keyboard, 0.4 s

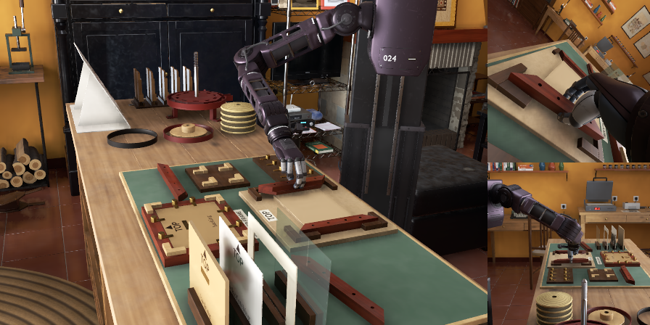R 144 519 1238, 8 98 -19, 37 -21 -90, 23, tips 11 20 104, 20 56 106, 5 55 104, -9 36 47, -18 35 42. Base. Camera 568, 1 35 94, 100 -2 0

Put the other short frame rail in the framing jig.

> a5 f5 w6 e2 x15
